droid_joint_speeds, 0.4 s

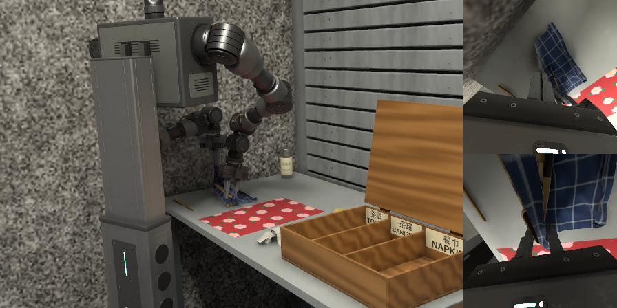R joints 60 2 -110 72 -59 -10 95, 383 -13 40, -19 10 -98, 89 -41 -21, 27. L joints 13 -3 -20 96 2 -107 28, 477 124 136, 5 0 -100, 17 -99 1, 2. Torso joints 944. Base. Camera -1256 -1229 639, 79 58 -21, 58 -81 -6

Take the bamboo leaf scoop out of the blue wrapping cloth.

[0.00, 0.03, 0.00, 0.05, 0.00, -0.02, 0.01, 1.00, 0.00, 0.00, 0.00, 0.00, 0.00, 0.00, 0.00, 1.00, 0.000, 0.000, 0.000, 0.000]
